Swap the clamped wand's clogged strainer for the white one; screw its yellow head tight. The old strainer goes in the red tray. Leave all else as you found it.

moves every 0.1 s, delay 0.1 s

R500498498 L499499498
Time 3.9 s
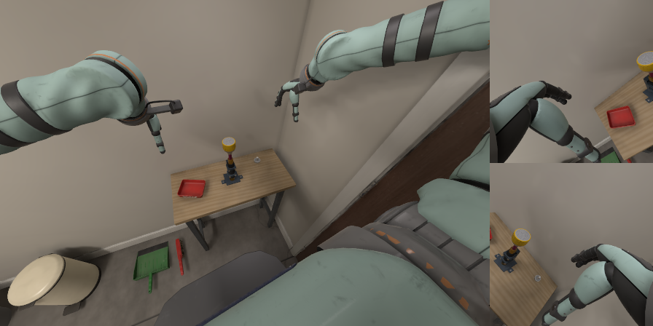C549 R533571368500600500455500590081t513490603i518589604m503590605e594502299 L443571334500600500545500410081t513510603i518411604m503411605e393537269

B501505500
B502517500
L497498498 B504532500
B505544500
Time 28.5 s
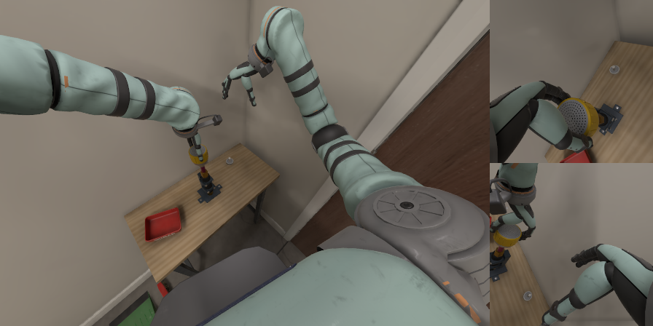C551 R496568369500600500409500542081t513490603i518589604m503590605e559577333 L463602342518595476554470422055t511494604i517427605m503427605e432514279

L499498497498446500500t504477497e504521509
L500499497498467500500
L500499498499489499500e500508503
hold
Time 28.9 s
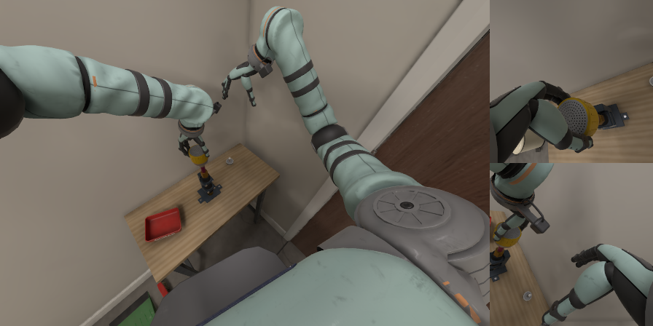C551 R496568369500600500409500542081t513490603i518589604m503590605e559576333 L463602342528595491590470468055t512494604i517427605m503427605e437518281

Lt503478498i500517499
Lt502483499i500513499m501506499
L501498499498501499500t500494500i500504500m500502500
Lt500501500i500499500m500499500
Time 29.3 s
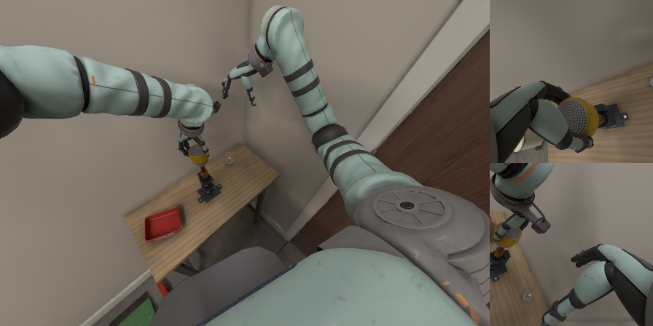C551 R496568369500600500409500542081t513490603i518589604m503590605e559576333 L463602342528595491590470469056t512495604i518426605m503427605e437518281

L501498499499502498500t500501500i500499500m500499500
L501498499499508499500t500502500i500499500m500498500
L501499499500527499500t500502500i500499500m500498500
L501499500500547499500t500505500i500496500m500496500
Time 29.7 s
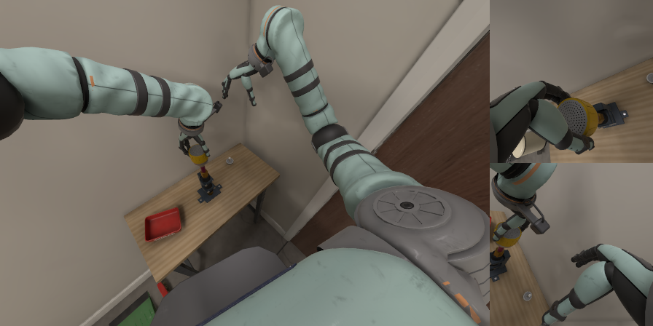C551 R496568369500600500409500542081t513490603i518589604m503590605e560576333 L464601342528595486586469459061t512497604i518423605m503424605e436519281

L501498500500555499500t500504500m501496500
L501498499500557499500i500498500m501498500
L501499498500557499500t501500500i500501500m501500500
L502499499500557499500m500501500
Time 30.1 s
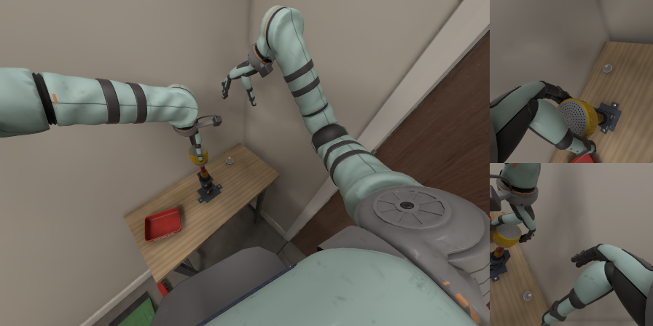C551 R496568369500600500409500542081t513490603i518589604m503590605e560576333 L464601342509595469526468409068t512501604i518420605m503420605e422524280

L502499498500557499500
L501499498501557499500e487530500
L501499497501557499500
L501499496500557500500
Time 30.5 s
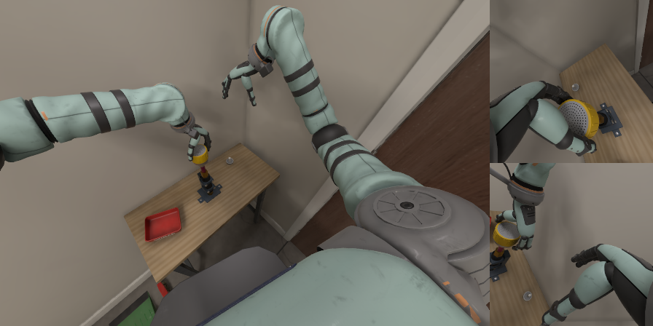C551 R496568369500600500409500542081t513490603i518589604m503590605e560576333 L464601342483595474446469422067t513500604i518421605m503421605e413537279

L501499497500557500500
L500499497500557499500
L500499496500557500500
L500499496501557500500
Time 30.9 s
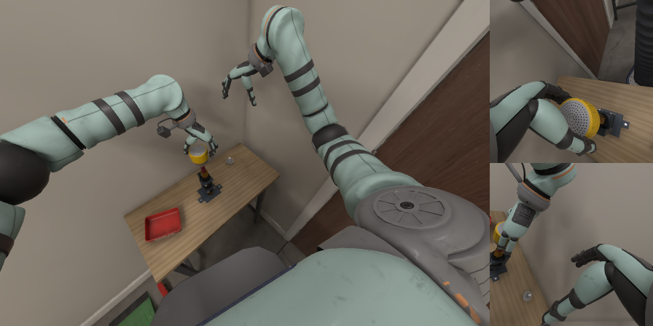C551 R496568369500600500409500542081t513490603i518589604m503590605e560576333 L464601342470595496405470492067t513500604i518421605m503421605e416548281

L499498496501557500500
L498498496501557500500e529501508
L498498496501557500500e528499507
L498498497501557501500e526501504
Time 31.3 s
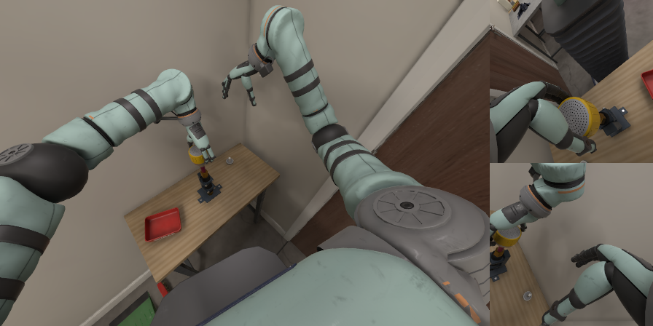C551 R496568369500600500409500542081t513490603i518589604m503590605e560576333 L464601342479595521433470568067t513500604i518421605m503421605e427552284

L497499497501557501500
L497498497500557501500
L497498498501557501500
L497498499501557500500e501499501
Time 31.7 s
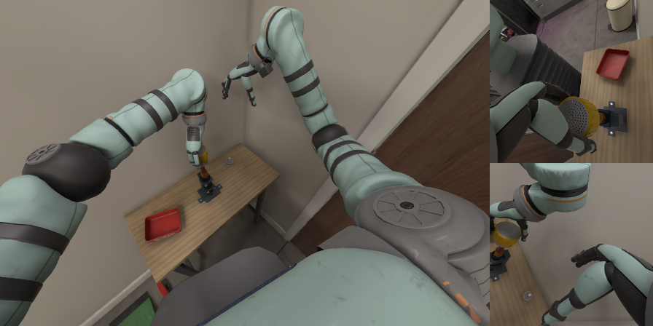C551 R496568369500600500409500542081t513490603i518589604m503590605e559576333 L464602341504595530510470595067t513500604i518421605m503421605e435553286

L497498500501556500500e495495500
L498498500501556500500e490497499
L498499499500557500500
L499499500500553500500
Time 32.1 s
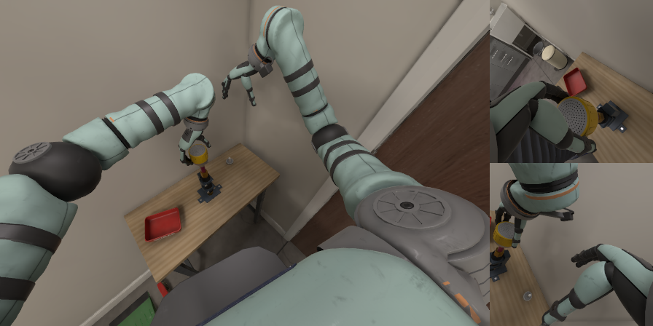C551 R496568369500600500409500542081t513490603i518589604m503590605e559576333 L464601342526595516579469553067t513500604i518421605m503421605e432552286

L499498500501532500500
L499498498501510500500
L500498498
L500498498500500500500
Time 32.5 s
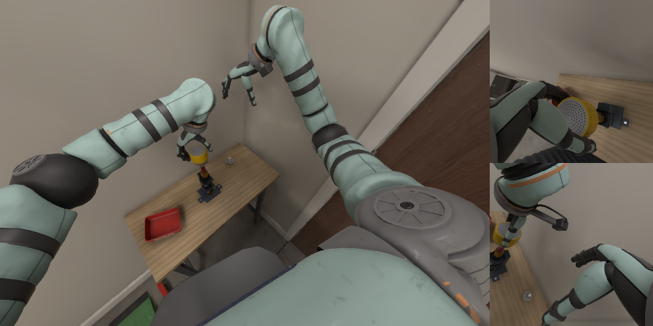C551 R496568369500600500409500542081t513490603i518589604m503590605e560576333 L464601342531595505593469518067t513500604i518421605m503421605e428557284

Lt500496500i500504500m500503500
Lt500494500i500507500m500505500
L499499498500499500500i500502500m500505500
L500499498500497500500t500495500m501500500
L501498498500493500500t500493500i500507501m500502500
L501498497500474500500t501479499i500516500m500507500
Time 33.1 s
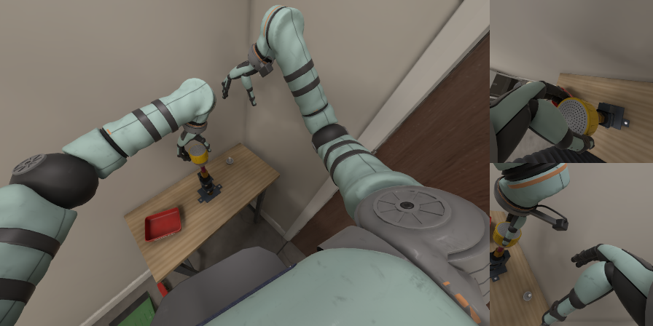C551 R496568369500600500409500542081t513490603i518589604m503590605e560576333 L464601342530595506593469519060t513496604i518423605m504424605e428556284

L501498496500453500500t503467494i499525498m500513499
L501498497500444500500t503465492i499527496m500513498
L501498497500443500500t503465492i498528496m500514498
L502498497501443500500t503467492i498527496
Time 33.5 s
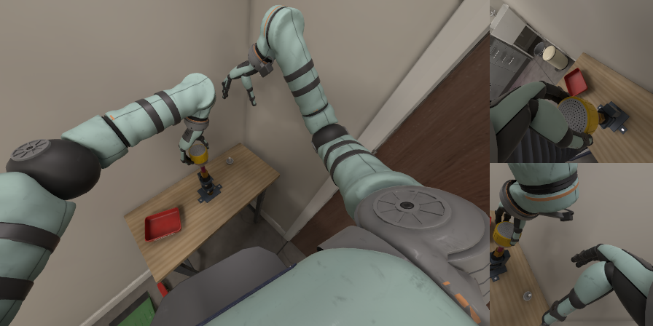C551 R496568369500600500409500542081t513490603i518589604m503590605e560576333 L464601342521595521565470569055t513492605i519425605m503425605e433550286

L502498497501443500500t502470493i498524497m500512498
L502498497501444500500t501474495i499521498m501510499
L502498498501444500500t500478497i499518499m501508499
L502498498501443500500t500481498i499515499m501506499
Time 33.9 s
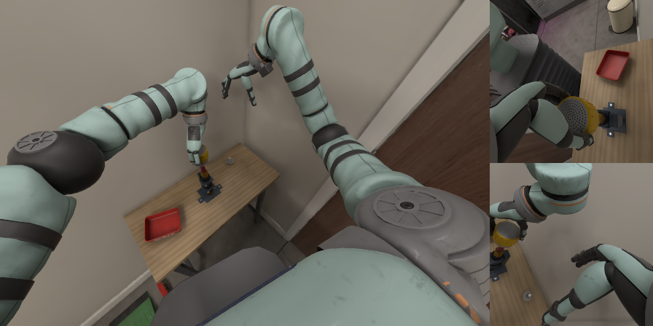C551 R496568368500600500409500542081t513490603i518589604m503590605e560576332 L464601341496596529488470595055t514493604i518425605m503426605e435547286

L502498499501443500500t499484499i499513500
L502498499501444500500t499485499i499512500m500504500
L501498499501444501500t500482499i498513500m500505500
L501498500501443501500t501475497i498517499m500507500
